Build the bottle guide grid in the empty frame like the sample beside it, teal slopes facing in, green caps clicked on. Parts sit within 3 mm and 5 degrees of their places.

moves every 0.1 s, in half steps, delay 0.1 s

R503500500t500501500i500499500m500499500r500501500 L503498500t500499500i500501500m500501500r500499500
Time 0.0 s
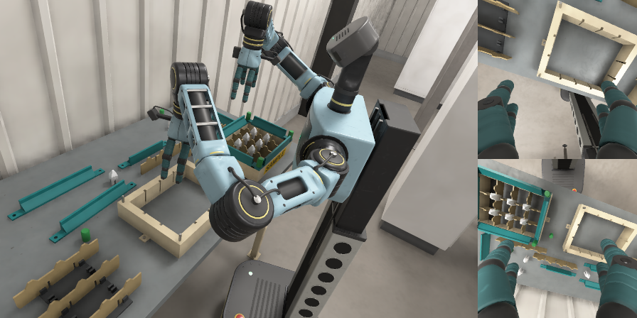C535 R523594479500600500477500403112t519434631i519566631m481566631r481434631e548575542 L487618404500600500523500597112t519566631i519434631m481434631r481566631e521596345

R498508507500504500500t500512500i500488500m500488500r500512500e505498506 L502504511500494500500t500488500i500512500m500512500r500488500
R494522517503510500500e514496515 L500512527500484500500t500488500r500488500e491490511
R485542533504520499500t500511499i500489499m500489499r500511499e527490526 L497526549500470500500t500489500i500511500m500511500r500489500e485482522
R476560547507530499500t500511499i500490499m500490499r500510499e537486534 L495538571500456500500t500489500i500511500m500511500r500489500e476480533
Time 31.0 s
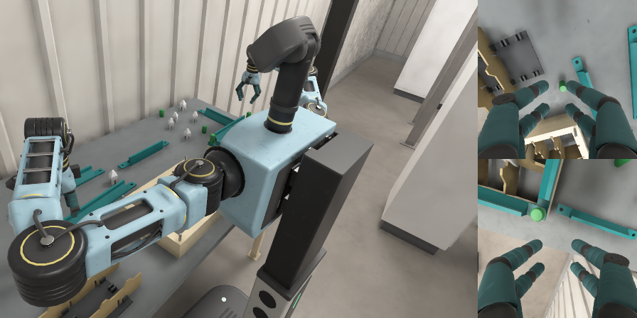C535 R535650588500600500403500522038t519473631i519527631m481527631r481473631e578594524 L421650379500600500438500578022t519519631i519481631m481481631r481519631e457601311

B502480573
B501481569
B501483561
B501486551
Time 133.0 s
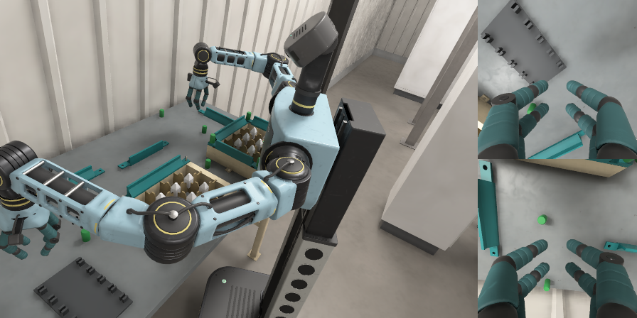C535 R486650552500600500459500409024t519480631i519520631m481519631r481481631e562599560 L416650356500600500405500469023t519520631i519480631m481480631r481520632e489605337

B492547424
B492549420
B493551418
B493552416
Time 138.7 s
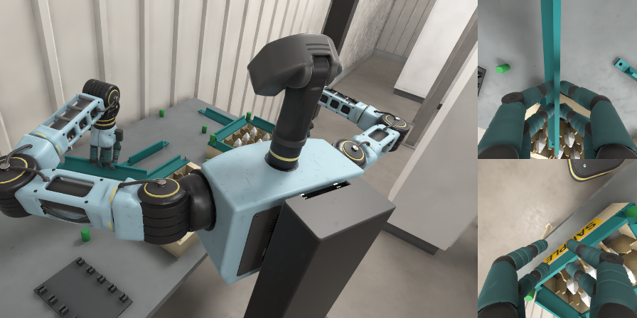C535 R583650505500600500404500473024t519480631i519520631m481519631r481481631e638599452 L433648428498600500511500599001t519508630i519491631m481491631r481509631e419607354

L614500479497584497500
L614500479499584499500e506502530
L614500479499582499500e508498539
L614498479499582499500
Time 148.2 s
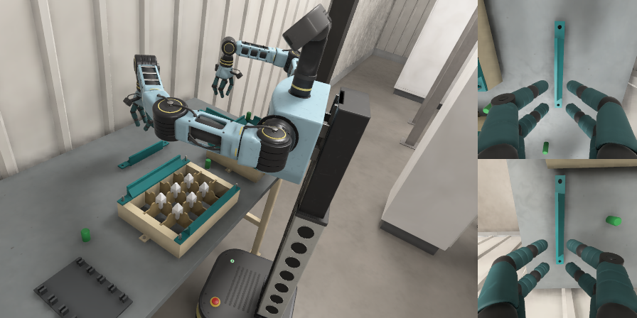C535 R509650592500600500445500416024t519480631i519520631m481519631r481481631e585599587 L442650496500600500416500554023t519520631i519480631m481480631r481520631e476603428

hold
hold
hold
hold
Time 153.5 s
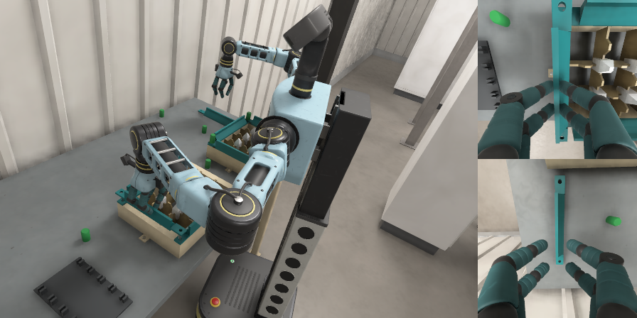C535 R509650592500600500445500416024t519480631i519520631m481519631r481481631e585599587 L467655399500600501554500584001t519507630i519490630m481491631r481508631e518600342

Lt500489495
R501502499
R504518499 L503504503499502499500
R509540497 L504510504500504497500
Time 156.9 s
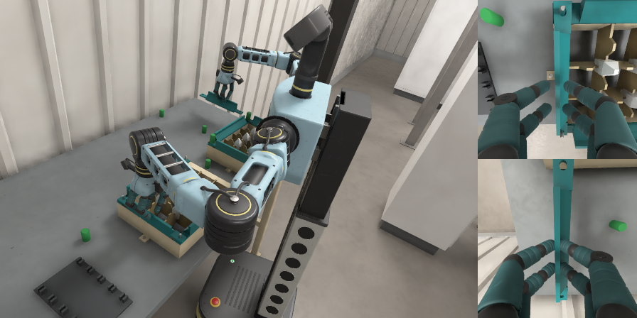C535 R511653590500600500445500416001t519491630i519509631m481509631r481491630e587601587 L466658400501600501555499583017t519516631i519483631m481484631r481516631e517601342

R497432415 L413484471499494501500m500490500
R498464390 L398494467499492501500
R499484375e476484501 L394500465500492503500
R499496370e465478500 L394500465500492503500m500499500
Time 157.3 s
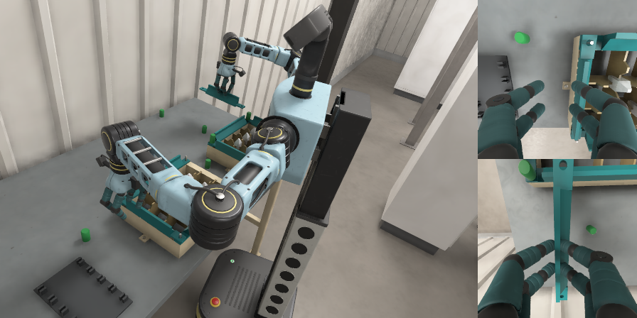C535 R510642576500600501445501416001t519491630i519509631m481509631r481491630e585599587 L451655395502600500552499585036t519526631i519475631m481474631r481526631e510603345

R498498368 L397504465500492503500
R498500368 L413520471498494504500e455512531
R498500368 L437538479498494504500e468508524
R499500367497498500500 L465544489
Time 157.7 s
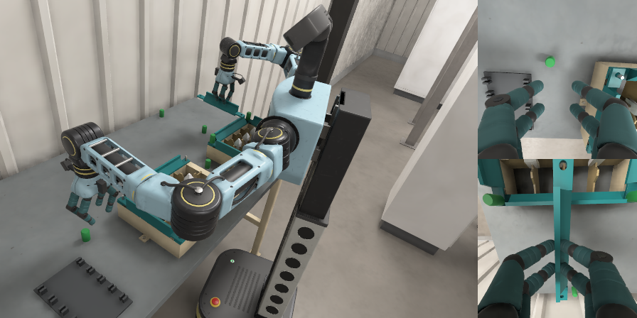C535 R509641553500600501445501416001t519491630i519509631m481509631r481491630e578595587 L434658390501600501548498587037t519527631i519474631m481473631r481526631e501605351

R501500368 L485538492
R502500367 L497524497
R501500368
R499500367e393462458
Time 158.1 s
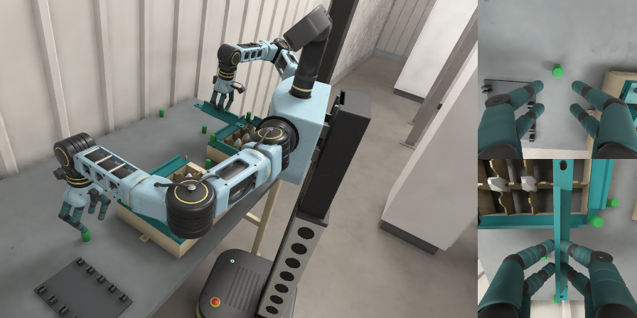C535 R509641530500600502446501416001t519491630i519509631m481509631r481491630e564590585 L430664388500600500547499588037t519527631i519474631m481474631r481526631e499606353

R498500368
R499500367
R501500368497498500500
R501500368e397472413 L503498500
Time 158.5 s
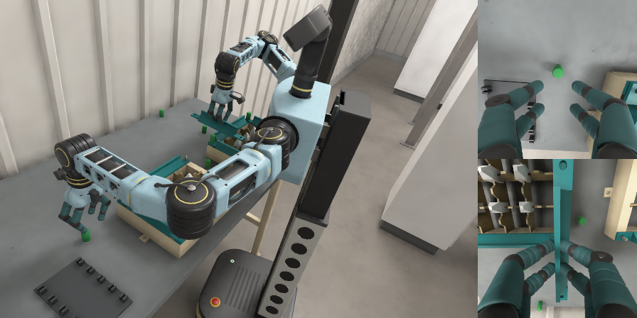C535 R508642508500600502446502416001t519491630i519509631m481509631r481491630e545584577 L430664388500600500547500588037t519527631i519474631m481474631r481526631e499606353

R499500370e406474405
R499498370497500500500e413478395
R499500370e422486390
R500510371e431494387
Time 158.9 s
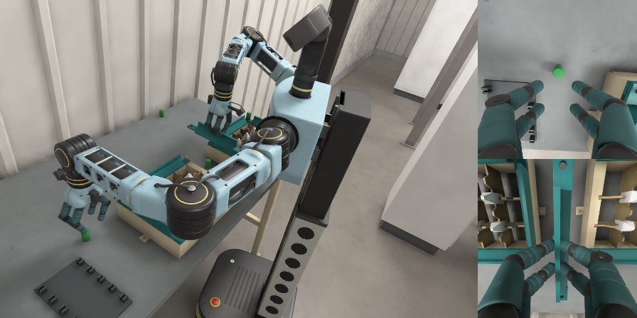C535 R508641485501600502446502416001t519491630i519509631m481509631r481491630e528579560 L430664388500600500547500588037t519527631i519474631m481473631r481526631e499606353

R502524381e442504390
R502548414e458516419
R503566448
R504566477t500510495i500482490
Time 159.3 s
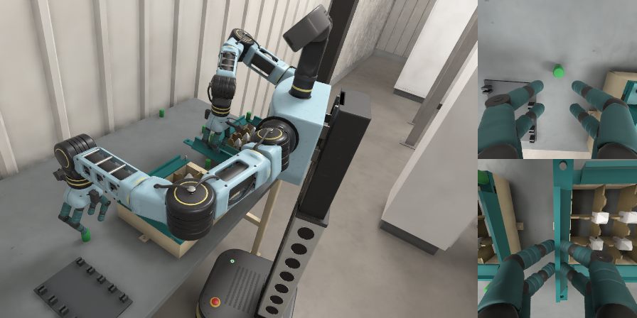C535 R508647466501600502446502416001t519491630i519509631m481509631r481491630e517578541 L430664388500600500547500588037t519527631i519474631m481473631r481526631e499606353

R503550492
R503528497
R503512500
hold
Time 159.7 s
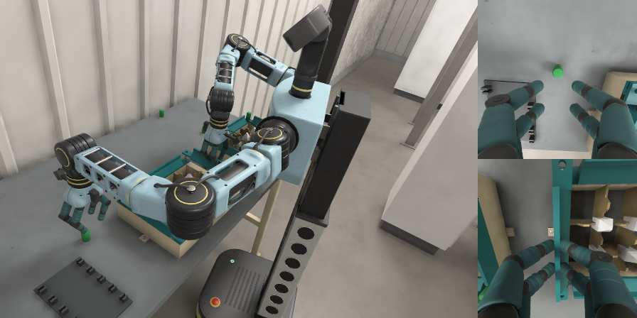C535 R508655464501600501446501416001t519491630i519508630m481509631r481491630e515583538 L430664388500600500547500588037t519527631i519474631m481473631r481526631e499606353

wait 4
L503498503
L503496503
R504500502
hold
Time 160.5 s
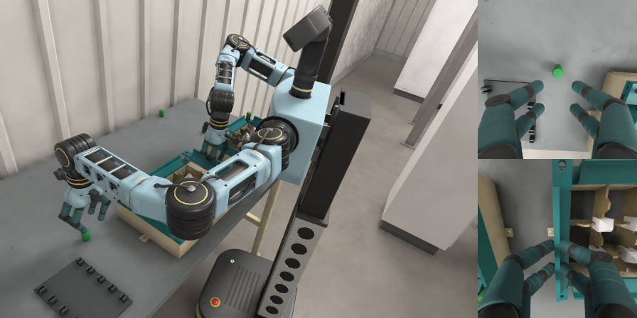C535 R508655464501600501446501416001t519491630i519508630m481509631r481491630e515583538 L430664388500600500547500588037t519527631i519474631m481473631r481526631e499606353

hold
R503498503
hold
R503500503499500501500 L503508503
R503506503497500506500 L503526503
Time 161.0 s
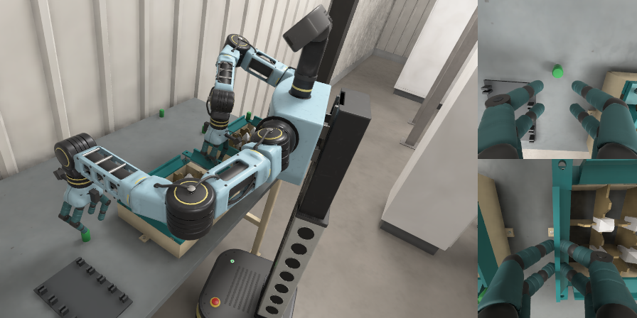C535 R508656464501600501446501416001t519491630i519508630m481509631r481491630e515583538 L430664388500600500547500588037t519527631i519474631m481473631r481526631e499606353

R503514503 L503550503499502499500
R501518501497502506500 L504570502
R503522500 L503574500t500489500i500511500m500511500r500489500
R503526500499500501500 L503560500t500497500i500505499m500506499r500495499
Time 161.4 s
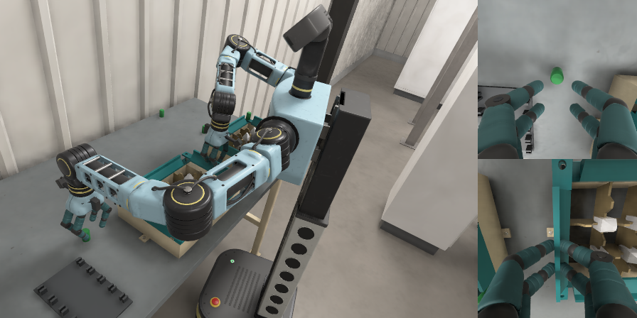C535 R508658464498600499446498416001t519491630i519508630m481509631r481491630e515583539 L431673389501600500548500588036t519526631i519474631m481474631r481526631e498608354

R504526502 L504538502t500497500i500503500m500504500r500496500
R503520503 Lt500495500i500504500m500505500r500495500
R503512503 Lt500495500r500496500
Lt500495500r500496500
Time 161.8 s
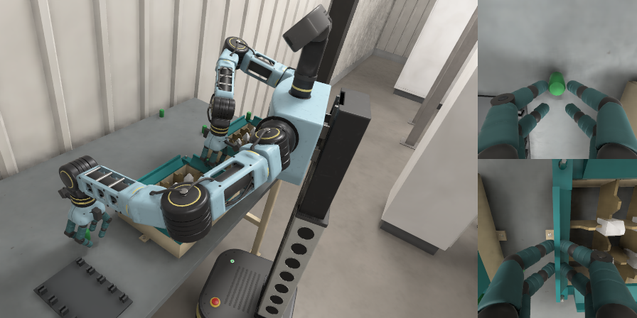C535 R508662464498600499446498416001t519491630i519509630m481509631r481491630e514586538 L431680389501600500548500588021t519518631i519481631m481482631r481518631e497610355

R503502500 Lt500498499i500503499m500503499r500497499
Lt500494497i500510496m500510496r500490496
Lt500489495i500517493m500516493r500484493
Lt500488495i500518492m500516492r500485493
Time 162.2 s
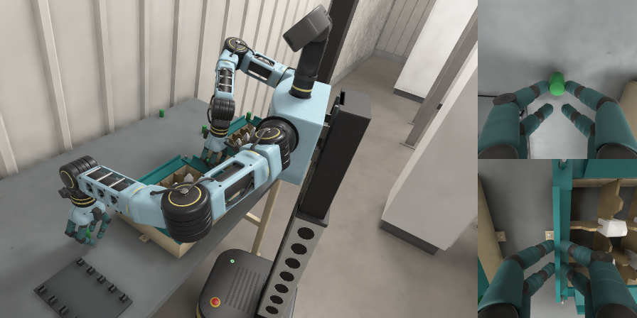C535 R508663464498600499446498416001t519491630i519508630m481509631r481491630e514586538 L431680389501600500548500588017t519516630i519483630m481489629r481511629e498610354

Rt500505498i500491496m500491496r500509496 L501492501i500519493m500511495r500490496
Rt500501500i500501500m500499500r500499500 L501482501
Rt500498500i500502500m500502500r500498500 L503464503
R503496503t500496500i500504500m500504500r500496500 L506442503t500489496i500519492
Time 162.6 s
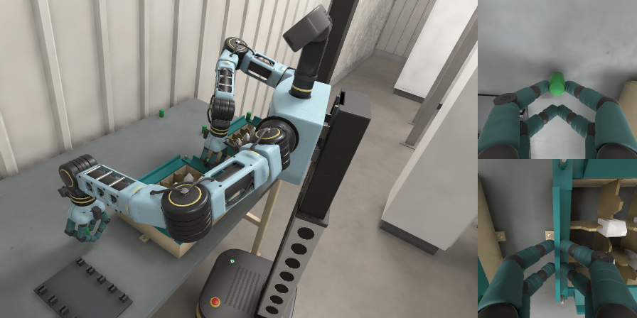C535 R508663464498600499446498416004t519490630i519510631m481510631r481490631e514586538 L431678389501600500548500588016t519516630i519483631m481494627r481506627e498610354

R503488503 L511420509
R503478503 L519402515
R502464511500504500500t500498500i500503500m500503500r500497500 L533394530500502500500
R500450527499514499500e519474529 L549400541500506500500
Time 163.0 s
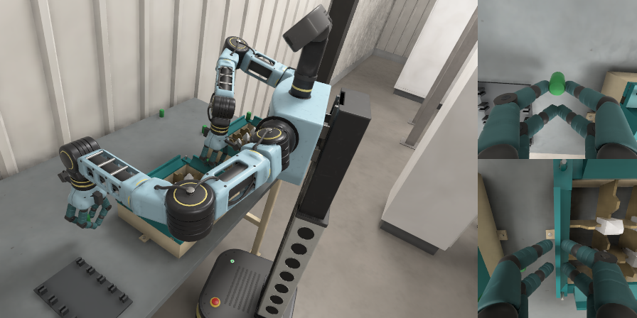C535 R508661465498600499446498416011t519486630i519513631m481513631r481487631e514585539 L432664390500600500548500588016t519516630i519483631m481494627r481506627e499607353

R498446559497528497500t500488500i500513500m500513500r500487500e533472559 L564416558500508500500
R495454595496544496500e550478590 L578436567499508499500
R491468620495556494500 L586458575499510499500t500489497i500518493m500507497
R491480634496562493500t500496501i500504500r500496500 L592476581499510499500
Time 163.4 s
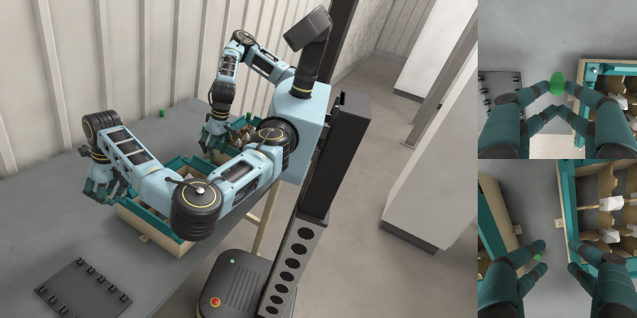C535 R507652476499600497431497427032t519476630i519524631m481524631r481476631e519581548 L443651400499600500552501585016t519516630i519483631m481494627r481506627e501604351

R491488637495564494500 L593488583500510497500
R492492638495564494500 L595496581500510497500t500490496i500517493m500506497r500494497
R492496638495566494500e608516590 L591498577500510497500t500492497i500515494m500505498r500496498
R492498638493566496500 L582500571501508499500i500513495m500503499r500498499e478498515
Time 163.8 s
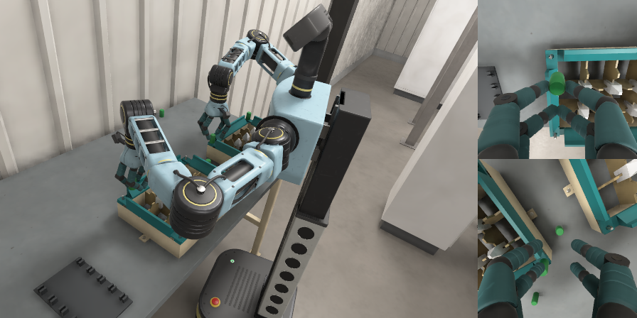C535 R504650499500600492409497458037t519473631i519526631m481527631r481474631e535583569 L459649414499600499557501582016t519516630i519483631m481494627r481506627e501603351

R492500638493566496500 L567498558501508499500t500493498m500502499
R494500637493564498500 L551500543i500512496r500498500
R492502638493564498500 L534500528r500498500
R492500638494564500500 Lt500493498i500511496m500502499r500499500
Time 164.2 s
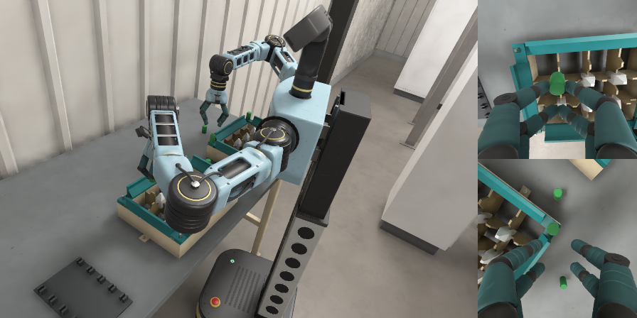C535 R502650523499599487400498496037t519473631i519526631m481527631r481474631e555587582 L469649424499600499561501579017t519516631i519483631m481493628r481507628e498603353

R492500638494566500500 Lt500494498m500501499
R492500638494566500500 Li500510496r500500499
R492502638493566501500 Lt500495498m500501500
R494502637494566503500 Li500509497m500500501
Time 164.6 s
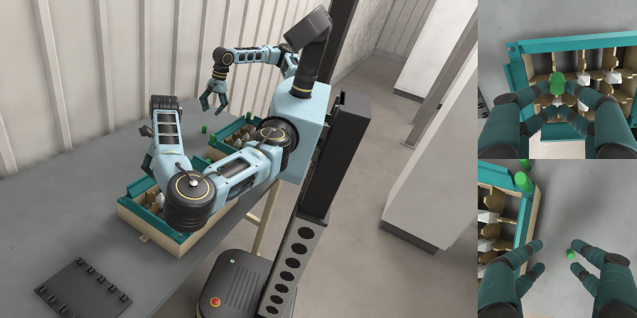C535 R500650547493598483406499535037t519473631i519526631m481527631r481474631e572594587 L471649425500600500561501579017t519516631i519483631m481493628r481507628e497603354

R495502639496566504500 Lt500494498i500510496m500501500r500499500
R494500637496566504500 Lt500492497i500513495m500504498r500496499
R492500638496566507500 Lt500491497
R492500636496566507500
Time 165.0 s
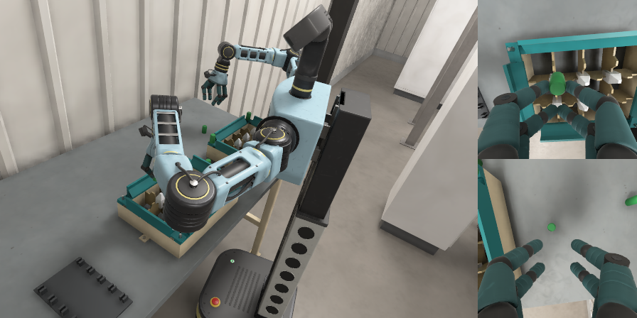C535 R498650571484597483427500569037t519473631i519526631m481527631r481474631e582598587 L471649425500600500561501579017t519516631i519483630m481493628r481507628e497603354

R494500637496564507500 Lt500492497
R492500636498564507500
R492500636498566507500e494496500
R492500636500566508500e486492499
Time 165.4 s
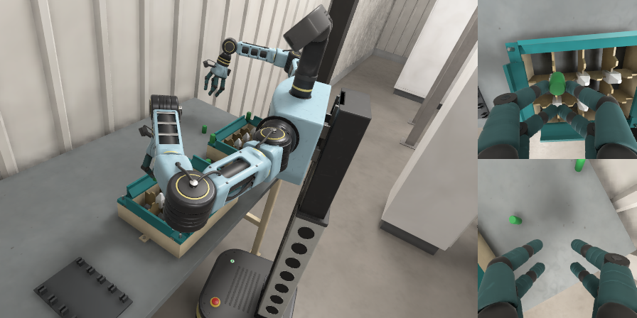C535 R496650595475596488459501591037t519473631i519526631m481527631r481474631e585599587 L471649425500600500561501579017t519516630i519483630m481494628r481507628e497603354

R492500630500564508500e482488501
R493500616503556509500
R495498595503546506500
R498498568504534504500
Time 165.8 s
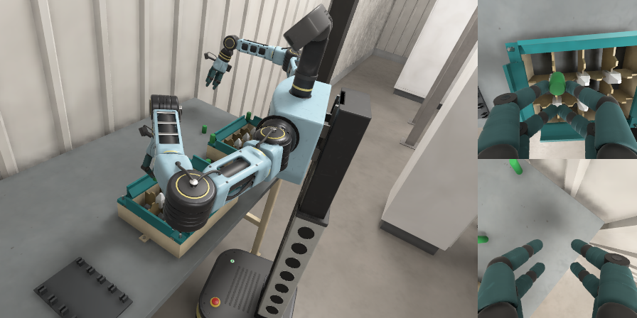C535 R494650617468595497494501600037t519473631i519526631m481527631r481474631e583598587 L471649425500600500561501579017t519516630i519483630m481494628r481507628e497603354

R498498542503522503500
R499500520503512503500
hold
hold
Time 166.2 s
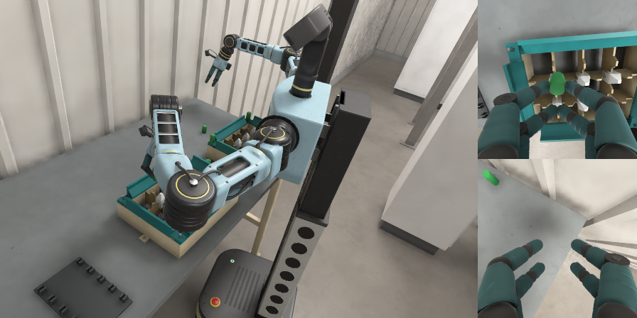C535 R493650624466594502506501600037t519473631i519526631m481527631r481474631e580597588 L471649425500600499561501579017t519516630i519483630m481494628r481507628e497603354

R501498499
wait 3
R502496496 L500500497
hold
L502500496
R500498497 L502500496
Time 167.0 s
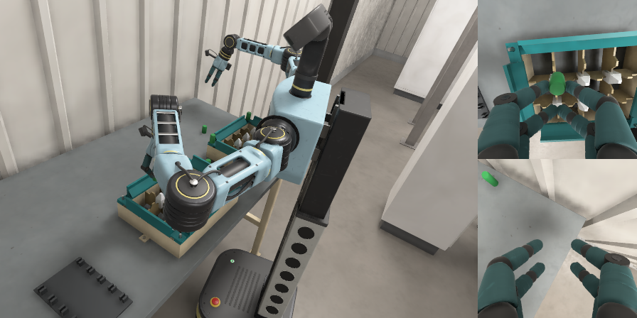C535 R493650624466594502507500600037t519473631i519526631m481527631r481474631e580597588 L470649425500600499561501579017t519516630i519483630m481494628r481507628e497603354

hold
hold
B500500501
B498501509
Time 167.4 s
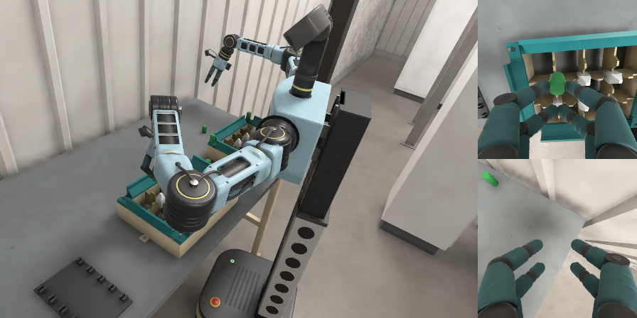C535 R493650624466594502507500600037t519473631i519526631m481527631r481474631e580597588 L470649425500600499561501579017t519516630i519483630m481494628r481507628e498603354

B496502525
B493503542
B490503556
R503496494 B488504564
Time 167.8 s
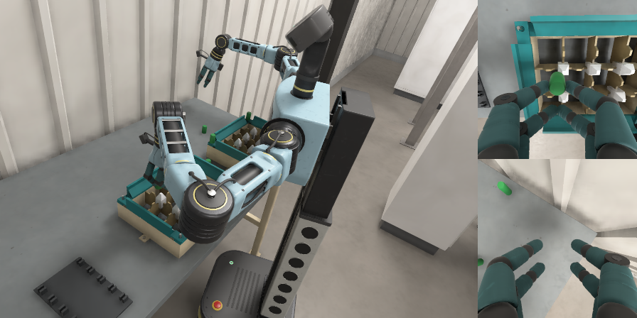C535 R480650615466594499498500600037t519473631i519526631m481527631r481474631e573597586 L475649415500600499554501584017t519516630i519483630m481494628r481507628e506603348

B488504568
B488504566
B489504558
B492503545
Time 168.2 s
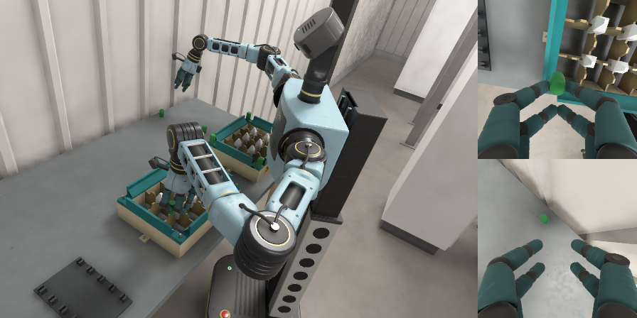C535 R457650590466594493479500598037t519473631i519526631m481527631r481474631e553597580 L490649392500600500536500593017t519516630i519483630m481494628r481507628e533603333

B495502530
hold
hold
hold
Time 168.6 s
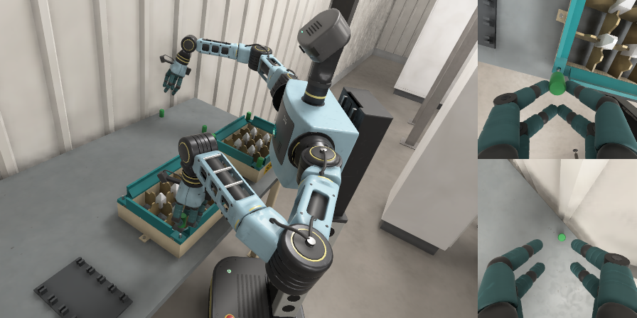C535 R449650580467594490472500596037t519473631i519526631m481527631r481474631e543597576 L497649385500600500530500596017t519516630i519483630m481494628r481507628e547603328

hold
hold
hold
hold
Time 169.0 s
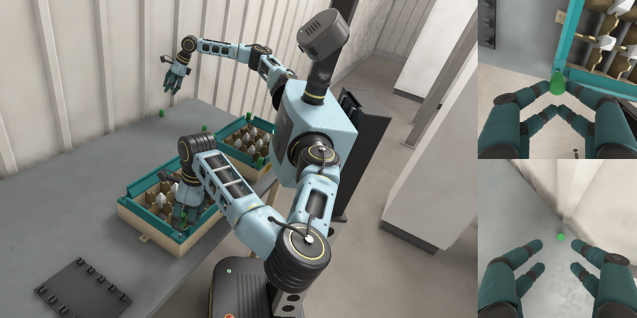C535 R449650580467594490472500596037t519473631i519526631m481527631r481474631e543597576 L496649385500600499530501596017t519516630i519483630m481494628r481507628e546603328

hold
L503514500t500490497i500518493m500507497r500493497
L504530502t500482492i500529484m500518489r500482489
L504538502t500475488i500537477m500526482r500474482
L506536500t500475487i500537476m500526481
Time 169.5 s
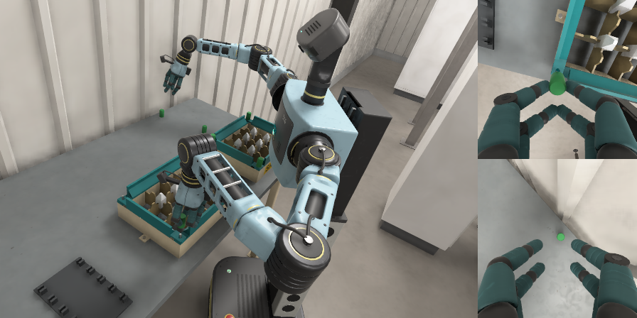C535 R449650580467594490472500596037t519473631i519526631m481527631r481474631e543597576 L496651386500600499530501596016t519516630i519484630m481494627r481506627e546604328

L504522499t500474487i500537476m500526481r500474482
Lt500475487
L501502499
hold
